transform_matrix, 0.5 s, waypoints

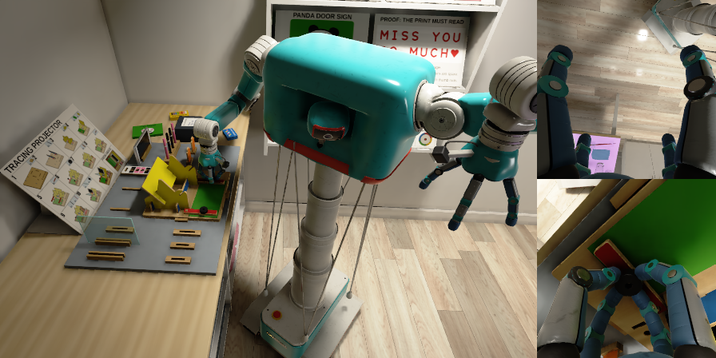R 178 -391 56, -1 0 -100, 66 -75 -1, 21, tips 0 -17 123, 21 0 122, 0 18 122, -15 0 122. L 264 390 464, 0 0 -100, 0 -100 0, 126, tips 0 73 123, 73 0 123, 0 -73 123, -73 0 123. Base. Camera 829 377 862, -61 -47 -63, -62 78 2
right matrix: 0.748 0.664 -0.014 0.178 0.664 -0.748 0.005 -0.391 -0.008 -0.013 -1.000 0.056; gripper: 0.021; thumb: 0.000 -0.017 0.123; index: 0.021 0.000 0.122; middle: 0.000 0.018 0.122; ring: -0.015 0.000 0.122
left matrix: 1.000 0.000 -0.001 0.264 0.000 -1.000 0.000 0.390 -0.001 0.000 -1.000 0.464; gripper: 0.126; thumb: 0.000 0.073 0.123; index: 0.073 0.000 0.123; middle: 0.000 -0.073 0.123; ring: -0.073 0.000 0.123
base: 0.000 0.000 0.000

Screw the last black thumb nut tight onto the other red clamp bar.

right matrix: 0.984 -0.175 -0.015 0.181 -0.175 -0.984 0.003 -0.391 -0.015 0.000 -1.000 0.056; gripper: 0.006; thumb: 0.000 -0.001 0.114; index: -0.001 0.000 0.112; middle: 0.000 -0.001 0.111; ring: 0.005 0.000 0.110
left matrix: 1.000 0.001 0.000 0.265 0.001 -1.000 0.000 0.390 0.000 0.000 -1.000 0.464
